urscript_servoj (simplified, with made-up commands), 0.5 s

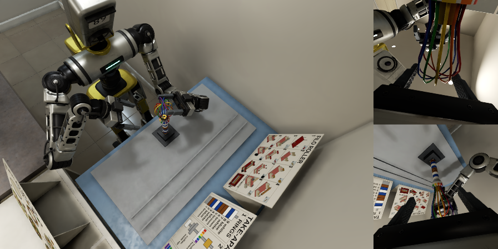R joints 54 39 -23 139 83 -96 19, 347 -85 279, 35 62 -70, -87 50 0, 100. L joints 32 -7 4 89 117 -98 -58, 410 33 314, -34 -83 44, 94 -32 12, 80. Torso joints 462. Base. Camera 734 -232 984, -26 35 -90, 72 69 6
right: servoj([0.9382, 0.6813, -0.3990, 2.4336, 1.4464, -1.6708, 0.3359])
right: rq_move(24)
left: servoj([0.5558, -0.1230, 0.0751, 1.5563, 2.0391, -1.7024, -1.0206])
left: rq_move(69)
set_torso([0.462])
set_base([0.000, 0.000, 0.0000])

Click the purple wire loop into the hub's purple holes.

right: servoj([0.9373, 0.6814, -0.3990, 2.4355, 1.4456, -1.6705, 0.3366])
left: servoj([0.5608, -0.1154, 0.0724, 1.5714, 2.0348, -1.6934, -0.9924])
left: rq_move(92)
set_base([0.000, 0.000, -0.0001])
